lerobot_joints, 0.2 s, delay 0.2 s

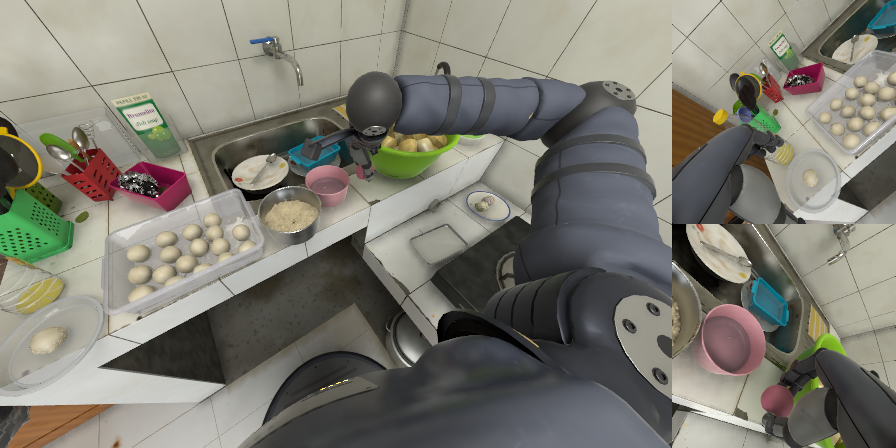R joints 102 56 -89 128 62 -102 65, 470 -263 311, -6 -35 -94, 99 -10 -3, 27, tips 21 26 125, 21 68 126, 4 67 126, -10 37 59, -21 38 54. L joints 21 80 35 136 97 -110 43, 322 352 423, 0 0 -100, -100 0 0, 96, tips 15 12 123, 21 -106 124, 4 -106 125, -13 -107 122, -28 -104 102. Torso joints 513. Head -24 52. Camera 119 -30 637, 56 -25 -79, -41 -91 0
{"right_j1.pos": 101.8, "right_j2.pos": 56.2, "right_j3.pos": -89.1, "right_j4.pos": 128.3, "right_j5.pos": 62.3, "right_j6.pos": -102.4, "right_j7.pos": 65.0, "right_grip.pos": 28, "right_thumb_x.pos": 21.1, "right_thumb_y.pos": 25.7, "right_thumb_z.pos": 125.1, "right_index_x.pos": 21.3, "right_index_y.pos": 67.5, "right_index_z.pos": 125.6, "right_middle_x.pos": 3.5, "right_middle_y.pos": 67.4, "right_middle_z.pos": 125.6, "right_ring_x.pos": -9.6, "right_ring_y.pos": 37.2, "right_ring_z.pos": 59.0, "right_little_x.pos": -21.4, "right_little_y.pos": 37.8, "right_little_z.pos": 54.1, "left_j1.pos": 20.8, "left_j2.pos": 80.4, "left_j3.pos": 35.1, "left_j4.pos": 136.4, "left_j5.pos": 97.2, "left_j6.pos": -109.5, "left_j7.pos": 43.5, "left_grip.pos": 100, "left_thumb_x.pos": 15.0, "left_thumb_y.pos": 12.0, "left_thumb_z.pos": 123.1, "left_index_x.pos": 21.1, "left_index_y.pos": -105.7, "left_index_z.pos": 124.2, "left_middle_x.pos": 4.0, "left_middle_y.pos": -106.2, "left_middle_z.pos": 125.3, "left_ring_x.pos": -12.6, "left_ring_y.pos": -106.9, "left_ring_z.pos": 121.5, "left_little_x.pos": -28.2, "left_little_y.pos": -104.4, "left_little_z.pos": 102.2, "t1.pos": 512.9, "pan.pos": -24.1, "tilt.pos": 52.0}

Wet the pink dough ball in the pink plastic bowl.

{"right_j1.pos": 99.3, "right_j2.pos": 44.1, "right_j3.pos": -91.6, "right_j4.pos": 117.6, "right_j5.pos": 56.8, "right_j6.pos": -97.7, "right_j7.pos": 65.3, "right_grip.pos": 26, "right_thumb_x.pos": 21.1, "right_thumb_y.pos": 27.1, "right_thumb_z.pos": 124.9, "right_index_x.pos": 21.1, "right_index_y.pos": 66.5, "right_index_z.pos": 125.8, "right_middle_x.pos": 3.5, "right_middle_y.pos": 67.2, "right_middle_z.pos": 125.6, "right_ring_x.pos": -9.6, "right_ring_y.pos": 37.3, "right_ring_z.pos": 58.6, "right_little_x.pos": -21.0, "right_little_y.pos": 37.3, "right_little_z.pos": 54.4, "left_j1.pos": 20.8, "left_j2.pos": 80.4, "left_j3.pos": 35.1, "left_j4.pos": 136.5, "left_j5.pos": 97.3, "left_j6.pos": -109.6, "left_j7.pos": 43.5, "left_grip.pos": 100, "left_thumb_x.pos": 15.0, "left_thumb_y.pos": 12.0, "left_thumb_z.pos": 123.1, "left_index_x.pos": 21.1, "left_index_y.pos": -105.7, "left_index_z.pos": 124.2, "left_middle_x.pos": 4.0, "left_middle_y.pos": -106.2, "left_middle_z.pos": 125.3, "left_ring_x.pos": -12.6, "left_ring_y.pos": -106.9, "left_ring_z.pos": 121.5, "left_little_x.pos": -28.2, "left_little_y.pos": -104.4, "left_little_z.pos": 102.2, "t1.pos": 513.4, "pan.pos": -23.9, "tilt.pos": 52.0}
